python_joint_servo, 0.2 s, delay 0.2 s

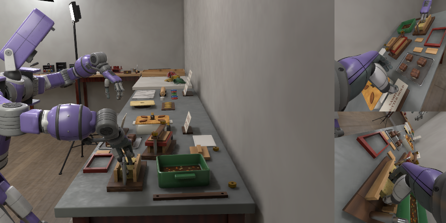R joints 107 54 -85 63 123 -68 -96, 601 -310 53, 30 -1 -95, -1 100 -2, 44, tips 15 15 124, 24 75 125, 5 75 125, -10 43 56. L joints 108 77 -59 113 95 -76 6, 468 285 218, -1 -1 -100, -85 52 0, 54, tips 15 -12 125, 24 -81 125, 7 -81 125, -10 -40 66. Torso joints 433. Base. Camera 759 -1454 490, -1 98 -20, 100 0 -3
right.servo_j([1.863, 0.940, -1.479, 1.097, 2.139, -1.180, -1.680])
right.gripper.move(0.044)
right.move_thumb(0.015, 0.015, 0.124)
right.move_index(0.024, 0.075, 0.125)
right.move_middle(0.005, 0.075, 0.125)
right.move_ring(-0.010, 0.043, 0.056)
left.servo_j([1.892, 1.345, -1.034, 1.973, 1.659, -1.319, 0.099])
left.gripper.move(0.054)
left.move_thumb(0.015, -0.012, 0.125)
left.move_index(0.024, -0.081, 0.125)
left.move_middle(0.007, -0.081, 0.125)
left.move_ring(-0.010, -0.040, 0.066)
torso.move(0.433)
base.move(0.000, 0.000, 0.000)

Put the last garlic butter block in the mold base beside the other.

right.gripper.move(0.050)
right.move_thumb(0.015, 0.012, 0.124)
right.move_index(0.024, 0.077, 0.125)
right.move_middle(0.005, 0.077, 0.125)
